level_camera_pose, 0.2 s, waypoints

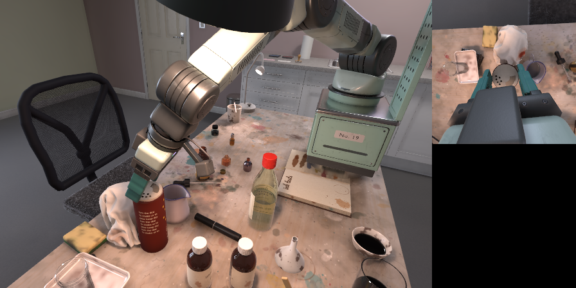R -138 303 383, -44 89 13, 28 0 96, 58. Camera 473, 1 48 88, 100 -3 0
R466576346456589513528500596058

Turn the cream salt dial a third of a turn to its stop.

R466576345455589492484500599053
